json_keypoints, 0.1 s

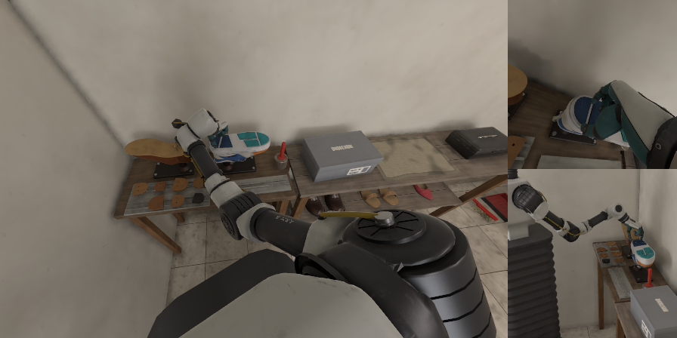R 647 -191 211, 8 -6 -100, 82 -56 9, 30, tips 15 16 125, 16 77 125, 6 44 74, -10 40 66, -22 39 60. Base. Head -30 52. Camera 59 -40 754, 54 -31 -79, -50 -87 0
{"arm": {"points": [638.0, -184.4, 330.7, 626.6, -177.2, 208.9, 667.6, -205.2, 213.6], "thumb": [15.1, 15.6, 124.5], "index": [15.6, 77.3, 125.5], "middle": [6.2, 43.5, 74.3], "ring": [-10.1, 40.5, 66.0], "little": [-21.6, 38.8, 59.9]}, "base": [0.0, 0.0, 0.000], "head": [-0.520, 0.902]}

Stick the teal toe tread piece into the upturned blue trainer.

{"arm": {"points": [638.4, -184.9, 329.8, 626.8, -177.6, 208.0, 667.9, -205.7, 212.7], "thumb": [15.0, 15.0, 124.5], "index": [15.6, 77.2, 125.5], "middle": [6.2, 43.5, 73.8], "ring": [-10.1, 40.7, 65.5], "little": [-21.4, 38.8, 60.0]}, "head": [-0.518, 0.901]}
